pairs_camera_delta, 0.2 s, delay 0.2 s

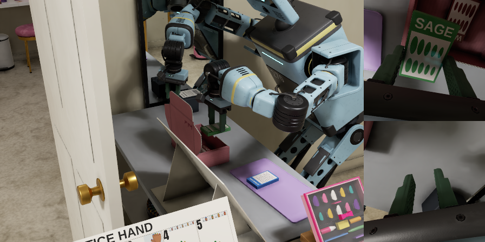R -37 -102 1813, -3 83 55, -94 -21 26, 29. L 128 14 1610, 3 90 44, -49 -37 79, 58. Base. Camera 875, -3 -90 -44

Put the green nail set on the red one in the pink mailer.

R: position x=+0 y=+0 z=+0 | L: position x=-18 y=-20 z=+33 rotation rx=+0.1 ry=+2.9 rz=+1.5 grip=-10
